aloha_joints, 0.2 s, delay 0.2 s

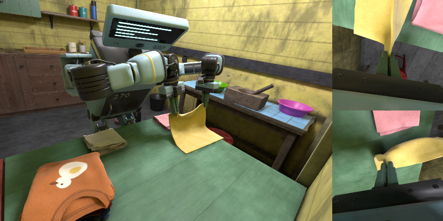R joints 135 12 -80 111 87 -91 -81, 437 49 912, 25 16 -95, -4 99 16, 3. L joints 145 60 -91 125 100 -93 -25, 445 256 908, 13 -2 -99, -99 1 -13, 3. Torso joints 270. Base. Camera 888 -439 1203, -66 63 -41, 65 75 12
[2.525, 1.050, -1.591, 2.188, 1.750, -1.623, -0.433, 0.03, 2.351, 0.201, -1.400, 1.935, 1.510, -1.583, -1.421, 0.03, 0.270, 0.000, 0.000, 0.000]

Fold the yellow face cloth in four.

[2.520, 1.054, -1.592, 2.197, 1.745, -1.620, -0.431, 0.03, 2.347, 0.200, -1.402, 1.944, 1.506, -1.581, -1.410, 0.00, 0.270, 0.000, 0.000, 0.000]
